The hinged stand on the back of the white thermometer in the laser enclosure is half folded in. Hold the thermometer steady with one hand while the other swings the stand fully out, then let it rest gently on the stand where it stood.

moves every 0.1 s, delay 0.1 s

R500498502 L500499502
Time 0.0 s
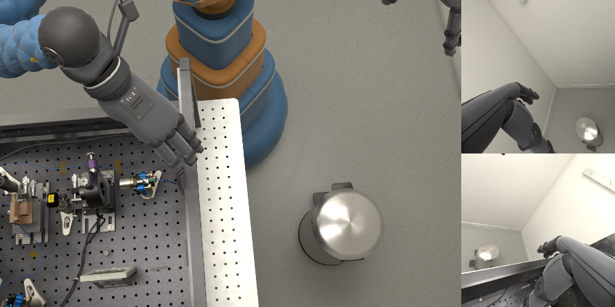C574 R474675311500600501577500436096t517487622i529606624m506607625r482607621e399674351 L571652346500600500423500564096t517513622i529394623m506393625r482393621e592618429

R497498498500502500500t500506502i499494501m500494500r501494500
R491499492500504500500t500511502i499489501m500488500r501488500
R483499483501507501500t500512501i499489501m500488500r501489500
R476499473502511501500t500511500i499488500m500488500r501489500
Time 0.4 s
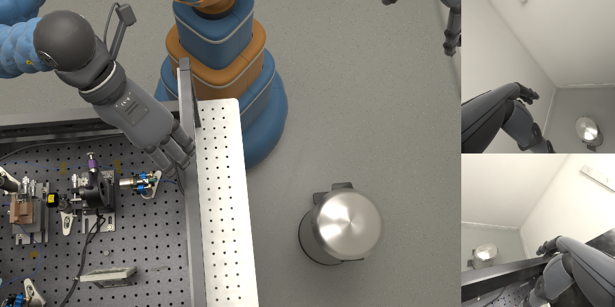C574 R471675308500600501574501433086t517496624i528597625m506598625r483598621e399674352 L571652346500600500423500564096t517513622i529394623m506393625r482393621e592618429

R471502467502514501500t500510500i499488500m500488500r501488500
R468506464502515502500t500511500i499489500m500488500r501489500
R468510463503515502500t500506500i500499500m500499500r501494500
R469513463502515502500t501518498i500493499m500496499r500496500
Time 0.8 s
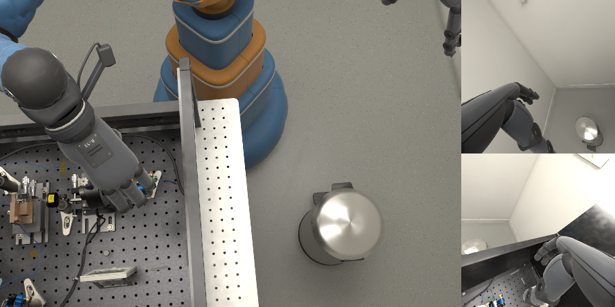C574 R459677293499600505558505419058t517509624i527583625m506584625r484584621e398673352 L571652346500600500423500564096t517513622i529394623m506393625r482393621e592618429

R471519465502515502500t500502500i500498500m500497500
R473525467502515502500t500506500i500494500m500495500
R475530470501514502500t499495500i500501500m500499500
R477534472501513502500
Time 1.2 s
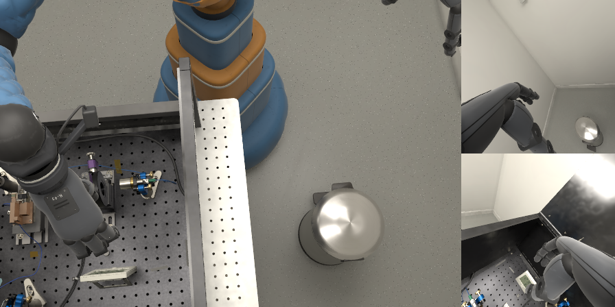C574 R446687278498599511539510408047t517517624i526579625m506580624r484581621e398672351 L571652346500600500423500564096t517513622i529394623m506393625r482393621e592618429

R480538475501512502500
R483541478501511502500t500498500
R486542482500509501500
R489540484500508501500
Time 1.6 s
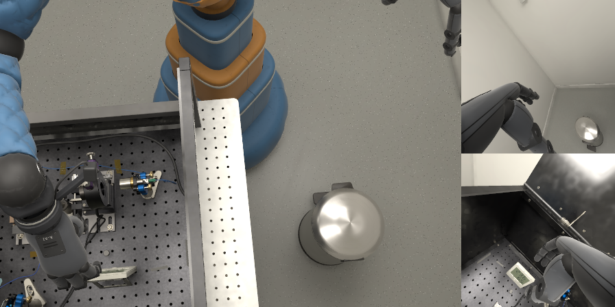C574 R437705267498599514522514403052t517513623i527581625m506581624r484581621e400674351 L571652346500600500423500564096t517513622i529394623m506393625r482393621e592618429

R492536487500507501500
R493530490500506501500
R495522493500504500500
R496515496500503500500
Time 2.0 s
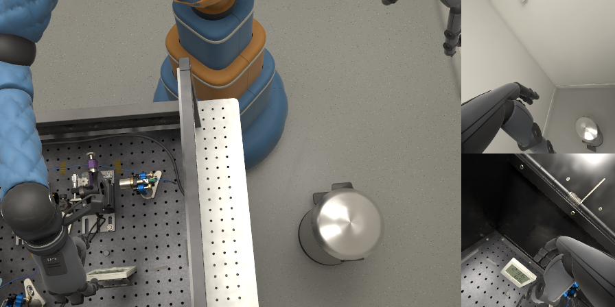C574 R434720261498599515512515402052t517513623i527581624m506581624r484581621e404677350 L571652346500600500423500564096t517513622i529394623m506393625r482393621e592618429

R498508499
hold
R500498501
hold
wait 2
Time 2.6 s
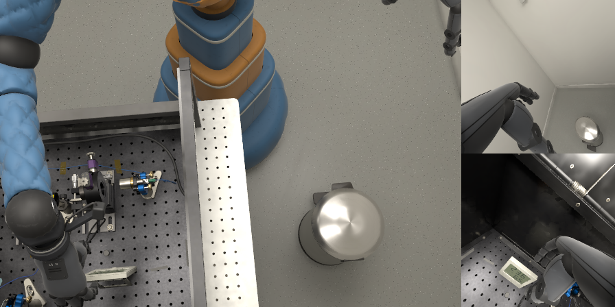C574 R433723259499599515510515402052t517513623i527581624m506581624r484581621e406678350 L571652346500600500423500564096t517513622i529394623m506393625r482393621e592618429

hold
R500497502
R500496503
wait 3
R502504499t500505500i500495500m500495500r500495500
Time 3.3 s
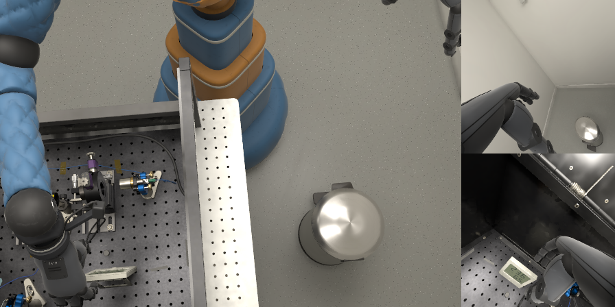C574 R433723260498599515510515402052t517513623i527581624m506581624r484581621e406678350 L571652346500600500423500564096t517513622i529394623m506393625r482393621e592618429

R505511496500501500500
R508517494t500505500i500495500m500495500r500495500
R509521493501501500500t500504500i500495500m500496500r500495500
R508524494t500504500i500496500m500496500r500495500
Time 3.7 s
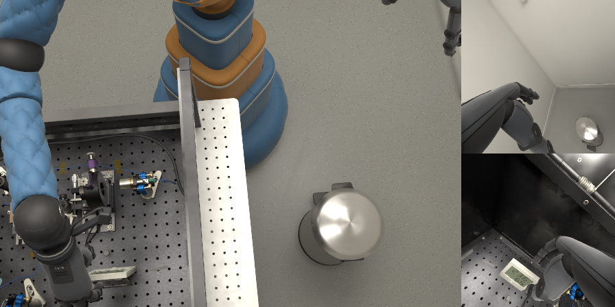C574 R435728258499599516509516402043t517517623i526576625m506576624r485576621e408679348 L571652346500600500423500564096t517513622i529394623m506393625r482393621e592618429

R506524497i500496500m500496500r500495500
R504524501t500504500i500496500m500496500r500495500
R501521503t500504500i500496500m500496500r500495500
R500516505t500504500i500496500m500496500r500495500
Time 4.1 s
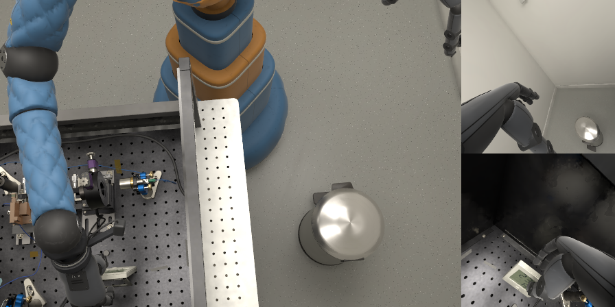C574 R438739255499599517509517402034t517521623i526571625m506571624r485570621e413682346 L571652346500600500423500564096t517513622i529394623m506393625r482393621e592618429

R500510504t500504500i500496500m500496500r500494500
R500504502t500504500i500496500m500496500r500494500
Rt500504500i500496500m500496500r501494500
Rt500504500i500496500m500496500r501494500
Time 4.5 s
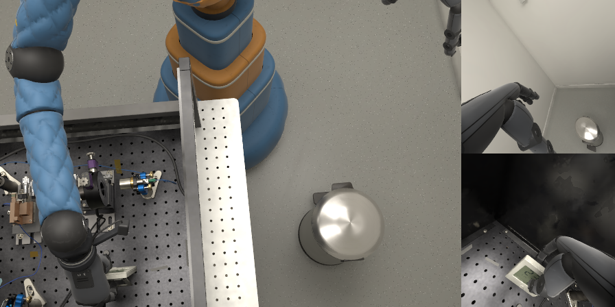C574 R438745256499599516509517402024t517526624i525566625m506566624r486563621e415683347 L571652346500600500423500564096t517513622i529394623m506393625r482393621e592618429

Rt500504500i500495500m500496500r501494500
Rt500505500i500495500m500496500r501494500
Rt500499500i500495500m500496500r500499499
Rt500499500m500496500 Lt517491502i501493497m500497500
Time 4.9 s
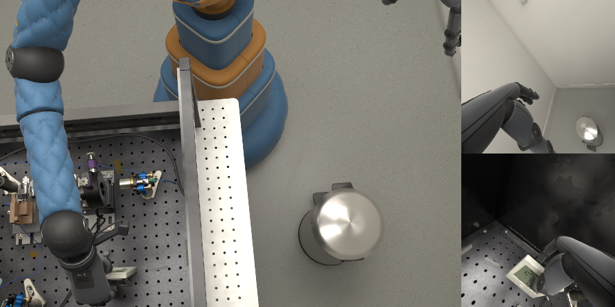C574 R438745256499599516509516402015t517530624i525560625m506561624r487557622e415683347 L571652346500600500423500564096t517513622i529394623m506393625r482393621e592618429

Ri500501500m500496501 Lt548462497i502482491m500484497r499493497
Ri500501500m500495501 Lt559432480i503471480m500472491r498479491
Rt500503500i500499500m500499500 Lt536414460i503472478m500464482r497475487
Rt500507499i500496499m500500499 Lt495420455i502484485m500472481r497475482
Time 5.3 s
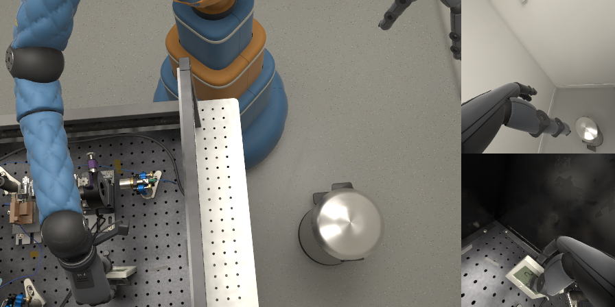C574 R438745256499599516509516402014t517528624i525559625m506557626r487557621e415683347 L571652346500600500423500564085t566478619i531376614m506376621r481383618e592618429

Lt477450471i501495494
Rt500507499i500496499m500497499 Lt484482491i500497496r499494495
Lt494499502i500501501m500507506r500501501
Lt495507510i499509509m500553524r503527517
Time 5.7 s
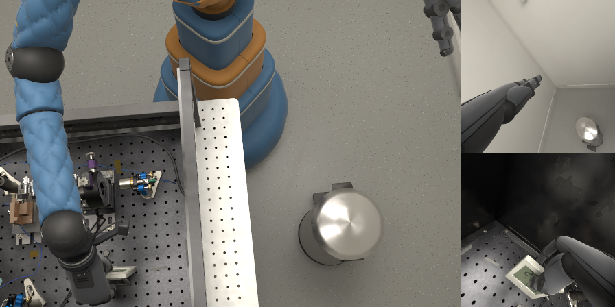C574 R438745256499599516509517402012t517530624i524558625m506557625r487557621e415683347 L571652346500600500423500564029t563400575i533360599m506348603r479359601e592618429

Lt488513515i497523519m500598502r507578512
Lt479517515i497526518m500594459r508597472
Lt479514509i498519511m500553444r505567440
Lt485510504i499510505
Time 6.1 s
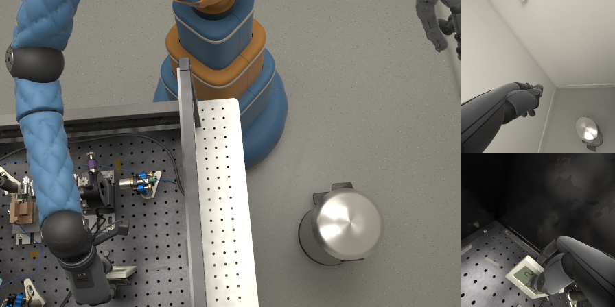C574 R438744256499599516509517402012t516530624i524558625m506557625r487557621e415683347 L571652346500600500423500564000t551413591i531380616m506447605r486440611e592618429

hold
Lt497502500m500500493r500499495
Rt501510497i500495498m500496498 L499499502t499500499
Rt502518495i499490497m500494497r500499500 L496500501498500502500t500501500m500499496
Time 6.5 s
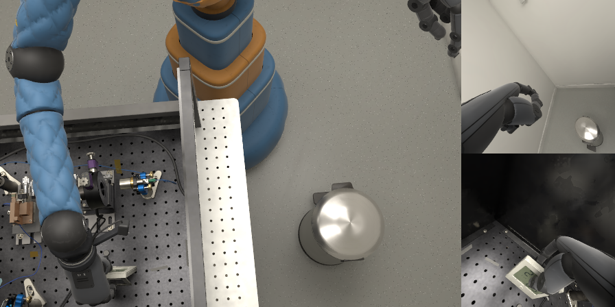C574 R438744256499599516509517402012t516530624i524558625m506557625r487557621e415683347 L571652346500600500423500564000t536422594i530390621m506461568r487463560e592618429

Rt503525491i499486495m500492496r500498499 L491501500497499506500
Rt503524491 L485503498495498510500
R500497502m500492496r500498499 L480505497494498513500
R500491503 L477507496493497515500
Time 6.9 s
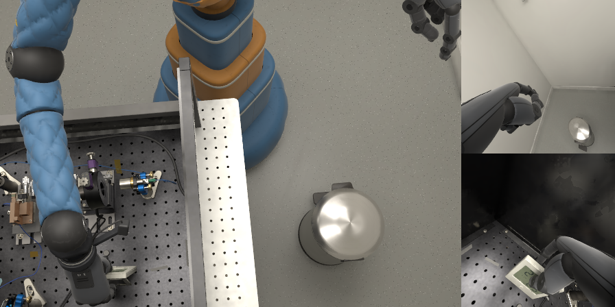C574 R438745256499599516509516402010t517531624i524557625m506557625r487556620e415683347 L567653345492600496423496563000t535423594i530390621m506460564r487463560e592620429

R499482503t503523492 L475507496492497516500
R499470505498498499500 L475507496492497516500
R499461508497496497500 L476507496492497516500
R499453512494492494500 L475507497492497516500
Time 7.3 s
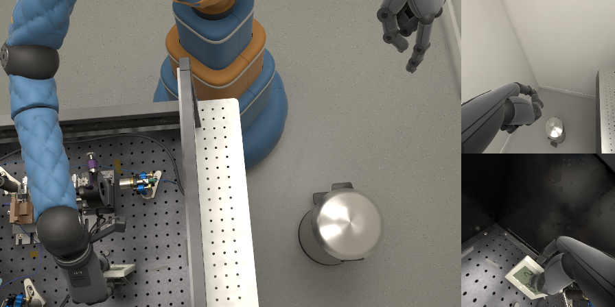C574 R438738257499599515510515402010t517531624i524557625m506557625r487556620e412682348 L556656341470594485422485561000t535423594i530390621m506460564r487463560e592629429

R498449515492489492500 L475507497492497516500
R498448517491488492500 L475507496491497516500e497524503
R500448516491488491500 L475508496491497516500e496523503
R503448517491487491500 L476507496492497516500
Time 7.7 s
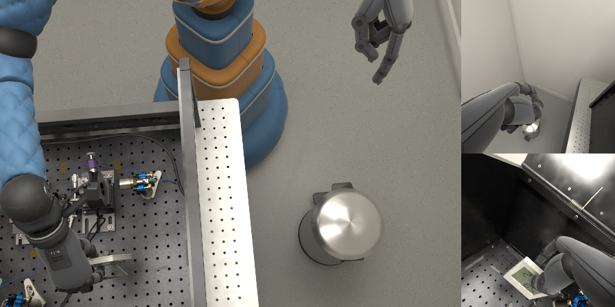C574 R437717262508600505525502403010t517531624i524557625m506557625r487556620e402679356 L544659339449581472425473560000t535423594i530390621m506460564r487463560e591640430

R505448517491487491500 L476507496492497516500
R507449518491488491500 L475507496492498516500
R509450518492488491500 L475506497492498516500
R512451519492488492500 L475506497492497516500
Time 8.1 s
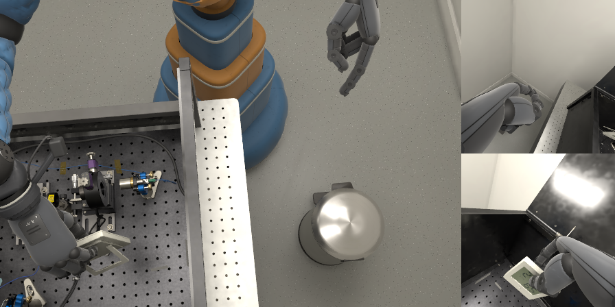C574 R440695269521598493542485411010t517531624i524557625m506557625r487556620e397678362 L533662336433563461430463561000t535423594i530390621m506460564r487463560e588651432

R514452520492489492500 L475506497492497516500
R518456523491488491500 L475506497492497516500
R522461527491487491500 L476505497492497516500
R525468531491487491500 L475505497492497516500e481528506
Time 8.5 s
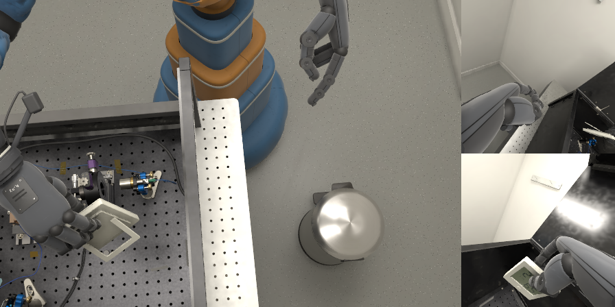C574 R447675277535593486554468422010t517531624i524557625m506557625r487556620e396678364 L521665333422540452437454563000t535423594i530390621m506460564r487463560e581664434

R528473534491488490500 L475505497491497516500e483523505
R530478536491488490500 L475505497492497516500e484519505
R532483537491487491500 L476504498492497516500e483517504
R532488537491488491500 L477503498492497515500e483516504
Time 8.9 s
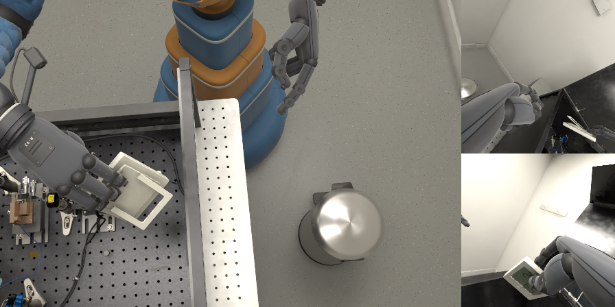C574 R459663290550585481561450439010t517531624i524557625m506557625r487556620e400683369 L510666331418514445447447566000t535423594i530390621m506460564r487463560e574674436

R529491535492489492500 L479503498493497514500e482515503
R525493530493491493500 L481502499494498512500e484512502
R521496525495492495500 L484501500495498510500e486509501
R515497519497494496500 L489500500497498508500e490506501
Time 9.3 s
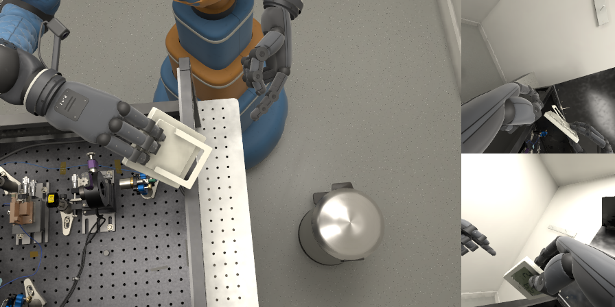C574 R472659305562576480564436456010t517531624i524557625m506557625r487556620e406690376 L501667329419491442456444570000t535423594i530390621m506460564r487463560e567681438

R510497514498496497500 L493500501498499505500e493504500
Le496502500
R501498503
L500498501
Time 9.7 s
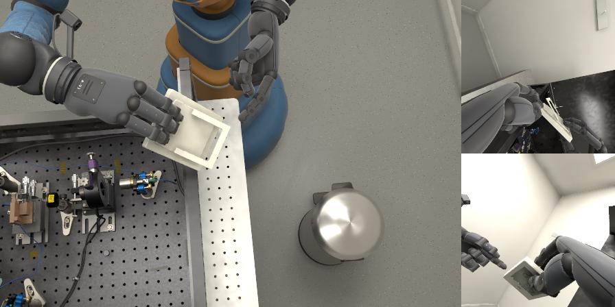C574 R477659310566572481563432463010t517531624i524557625m506557625r487556620e409692378 L498668329421483441459443571000t535423594i530390621m506460564r487463560e563683438

Rt504523492m500491495r500499500
hold
R500498502499500500500
L500498503
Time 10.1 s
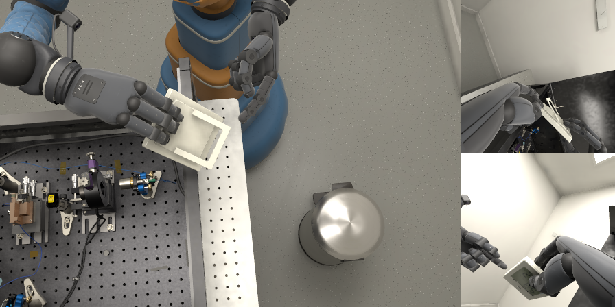C574 R477659310566572481563432462010t517531624i524557625m506556625r487556620e409692378 L498668329421483441459443571000t535423594i530390621m506460564r487463560e563683438

L500497504
hold
hold
L496499498e498497495
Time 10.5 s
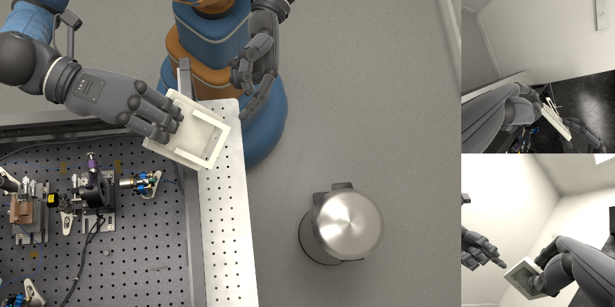C574 R477659310566572481563432463010t517531624i524557625m506556625r487556620e409692378 L498667329421483441459443571000t535423594i530390621m506460564r487463560e564683438

L493499494501499501500e497494490
L491499492e497492487
L491500491501499501500e498490486
L490499492e496490486
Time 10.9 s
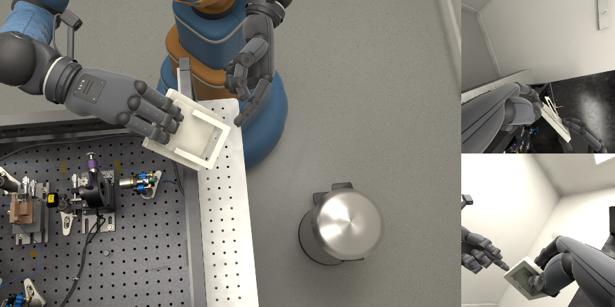C574 R477659310566572481563432463010t517531624i524557625m506556625r487556620e409692378 L495667326422483440459442570000t535423594i530390621m506460564r487463560e563681435

L490497493502499500500e494491488
L489495495
L490492496
L495489496
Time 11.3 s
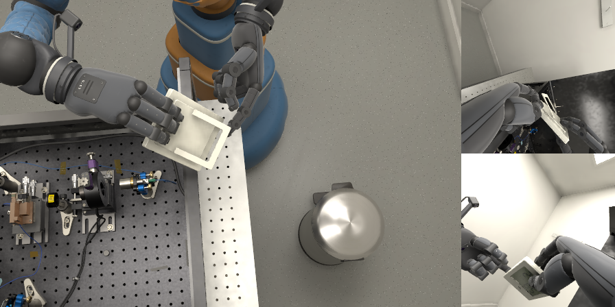C574 R477659310566572481563432463010t517531624i524557625m506556625r487556620e409692378 L491667322422484439458441569000t535423594i530390621m506460564r487463560e560677430

L501487496
L503486497
Rt502523492i499486494m500492496 L504486498
L503487498
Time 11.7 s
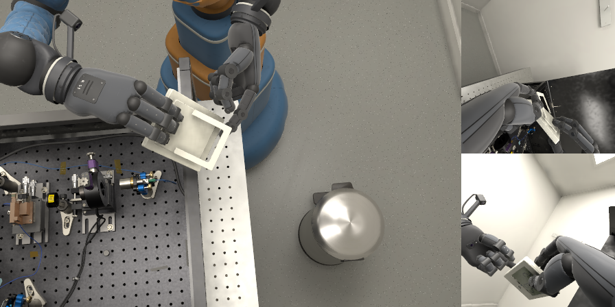C574 R477659310566572481563432463010t518531624i524557625m506556624r487556620e409692378 L490662320423484439458440569000t535423594i530390621m506460564r487463560e560675427

L502489499i500500499
L501493500e504493496
L501497502e503496498
L503501505
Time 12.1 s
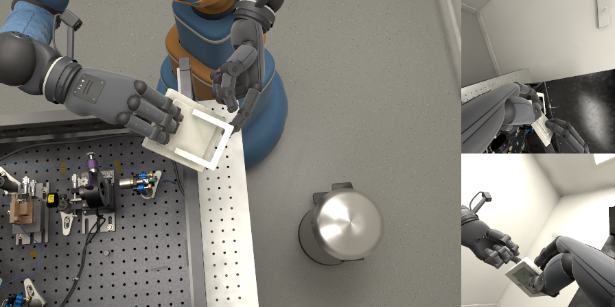C574 R477659310566572481563432463010t517531624i524557625m506556624r487556620e409692378 L491658319422484439458440569000t535423594i530390620m506460564r487463560e561672425

L505504510
L510505515i500500501
L515504519
L518503521
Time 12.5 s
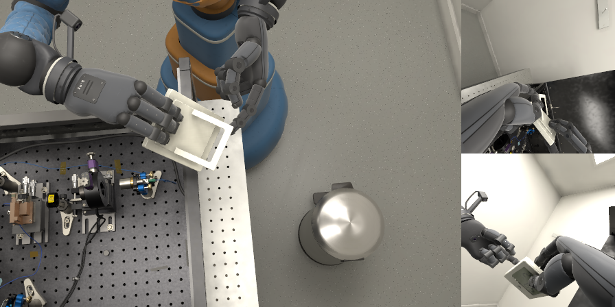C574 R477659310566572481563432463010t517531624i524557625m506556624r487556620e409692379 L493660322423484439458440569000t535423594i530390620m506460564r487463560e563674428

L518502521e520502516
L514501517e517500513
L510499512
L504499507
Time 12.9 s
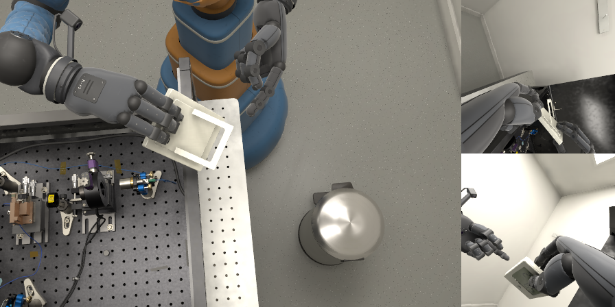C574 R478659310566572481563432463010t517531624i524557625m506556624r487556620e409692378 L501662330423484439458440568000t535423594i530390621m506460564r487463560e571676435

hold
hold
hold
R495499496501502501500
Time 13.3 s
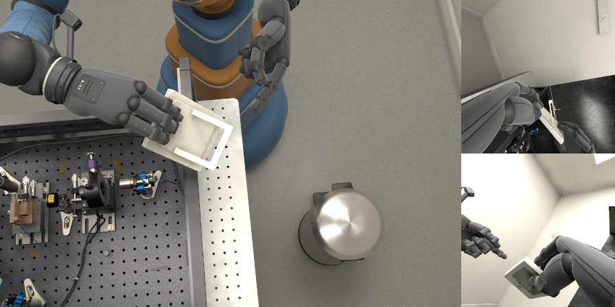C574 R477659310566572481563432463010t517531624i524557625m506556624r487556620e409692378 L502662331423484439458440569000t535423594i530390621m506460564r487463560e572676437

R488500488503504503500
R479501479506506505500
R472502471508508507500
R469504465509510509500
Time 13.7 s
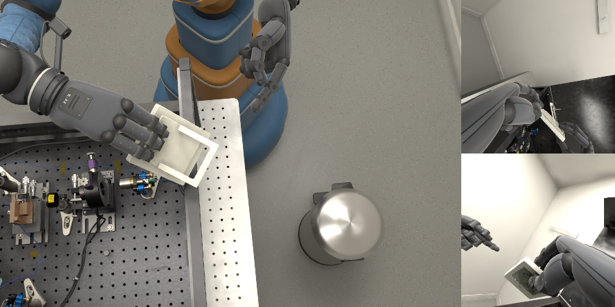C574 R471660303561577482564438454010t517531624i524557625m506556624r487556620e406689375 L502662331423484439458440569000t535423594i530390621m506460564r487463560e572676437

R468507464509511510500
R468510465509511511500
R470514466509512511500
R472518468510512510500
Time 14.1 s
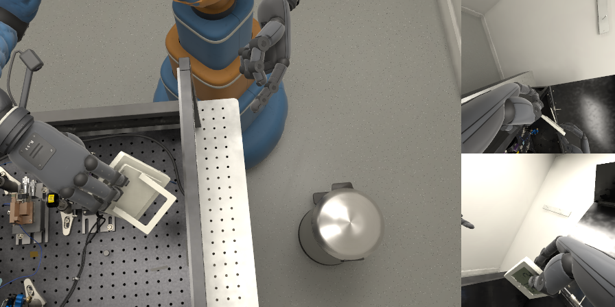C574 R456665286546588485563456436010t517531624i524557625m506556624r487556620e398680366 L502662331423484439458440569000t535423594i530390621m506460564r487463560e572676437

R474523471510512510500
R477530474509511511500
R480536478509511511500
R484541481510512510500
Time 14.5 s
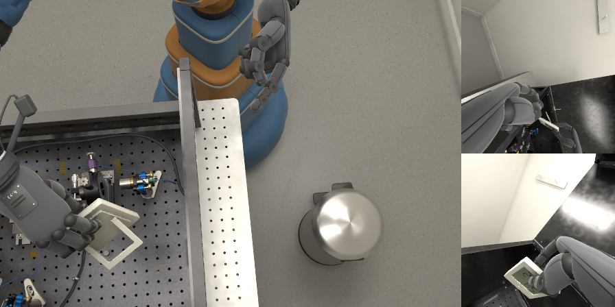C574 R445677274529595493556477421010t517531624i524557625m506556624r487556620e395674360 L502662331423484439458440569000t535423594i530390621m506460564r487463560e572676437

R487544482510512510500
R490545483509511511500
R493546484509511511500
R496546485509511510500
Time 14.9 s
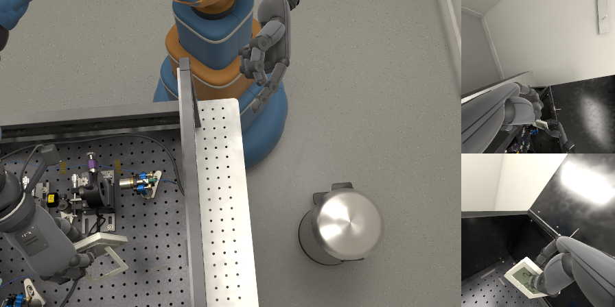C574 R439698265514599505544498410010t517531624i524557625m506556624r487556620e395671355 L502662331423484439458440569000t535423594i530390621m506460564r487463560e572676437

R497546486510512510500
R500546487509512510500
R502545488509511510500
R502542489508509509500
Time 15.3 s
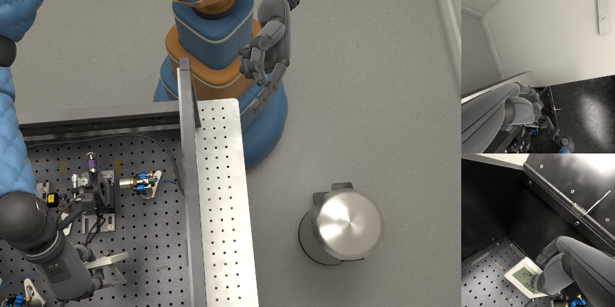C574 R438719259501598519526518405010t517531624i524557625m506556624r487556620e400670346 L502662331423484439458440569000t535423594i530390621m506460564r487463560e572676437

R502537491506507507500
R501531495503504504500
R501526498501502502500
R501519500500501501500
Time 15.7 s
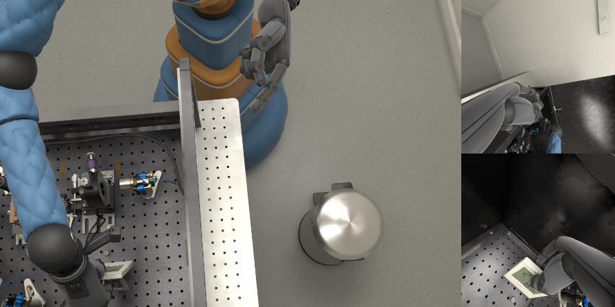C574 R438735255494596527516528405010t517531624i524557625m506556624r487556620e409671338 L502662331423484439458440569000t535423594i530390621m506460564r487463560e572676437

R501511500
R500504501
hold
hold
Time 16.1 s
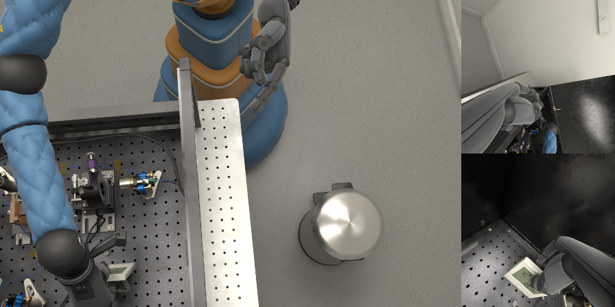C574 R438741255494596528515528405010t517531624i524557625m506556624r487556620e412673337 L502662331423484439458440569000t535423594i530390621m506460564r487463560e572676437

hold
R500499501
R500500501501500501500
R500501501
R500501501
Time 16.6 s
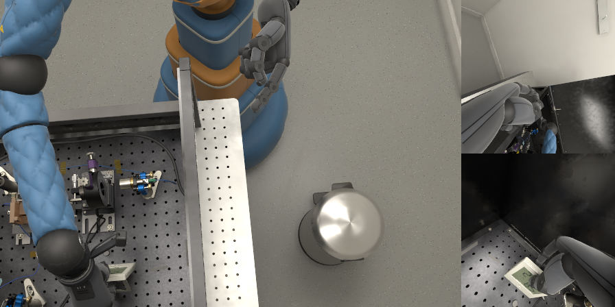C574 R438741255493596528515529405010t517531624i524557625m506556624r487556620e413673337 L502662331423484439458440569000t535423594i530390621m506460564r487463560e572676437

R501502501
R501501502 L500498502
R500500502
R499500502
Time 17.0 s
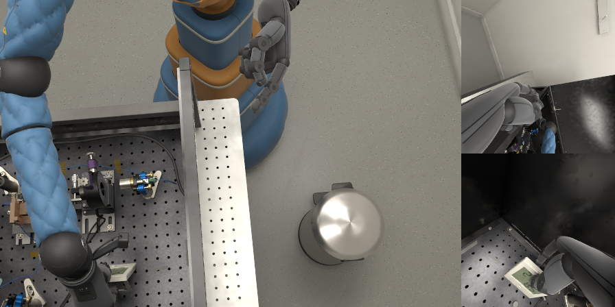C574 R438743255493596528515529405010t517531624i524557625m506556624r487556620e414674337 L502662331423484439458440569000t535423594i530390621m506460564r487463560e572676437

R500500501
R500500502
R500500502
hold
